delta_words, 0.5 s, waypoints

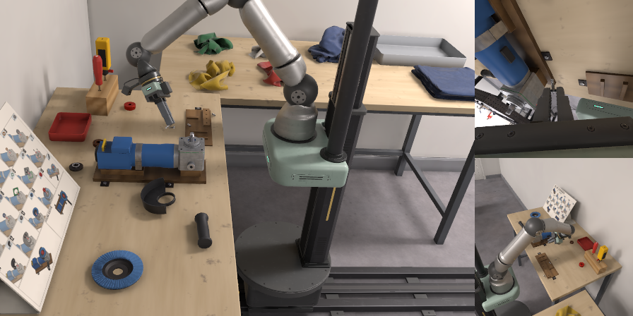R -148 748 1309, 48 74 -47, 17 44 88, 8. Camera 847, 5 55 83, 100 -8 0

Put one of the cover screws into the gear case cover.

R right 28 up 36 near 65 tipaway 5 cw 17 tipright 37 close 2
